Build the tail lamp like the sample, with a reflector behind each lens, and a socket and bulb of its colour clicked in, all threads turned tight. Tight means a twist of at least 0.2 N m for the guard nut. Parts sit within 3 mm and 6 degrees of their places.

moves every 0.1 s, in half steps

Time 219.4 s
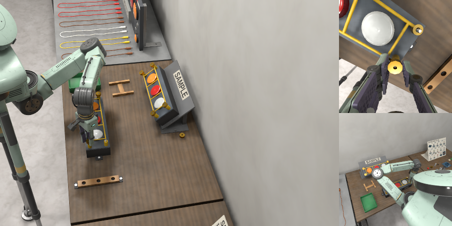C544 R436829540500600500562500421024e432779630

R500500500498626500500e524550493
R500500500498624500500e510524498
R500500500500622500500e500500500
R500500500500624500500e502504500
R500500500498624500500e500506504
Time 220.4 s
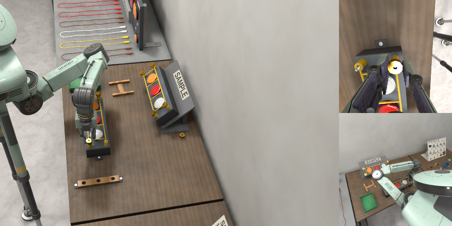C544 R436829540501600500400501501024e435785629

R500498500500626502500e502504502
R500498498498624502500e496492502
R500498498498626502500e502504498
R500498498500626500500e504504498
R500498498500622500500e500496500
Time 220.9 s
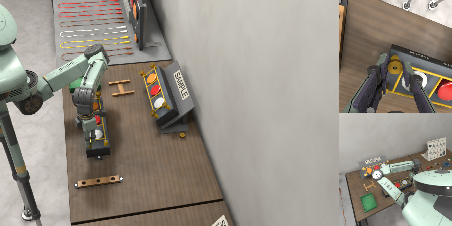C544 R436829540500600500457500590024e435786629

R500498498498624500500e500500498
R500498498498626500500e498498500
R500498498498624500500e496492500
R500498498498626502500e502504500
R500498498500624502500e502502502
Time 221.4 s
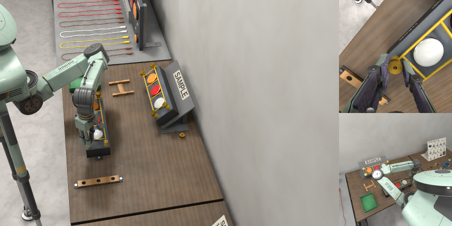C544 R436829540500600500563500578024e435785629

R500498500498620500500e506516496
R498498500498574500500
R500498500500520500510
R498498500500456502507
R498498500500404502500e476450509
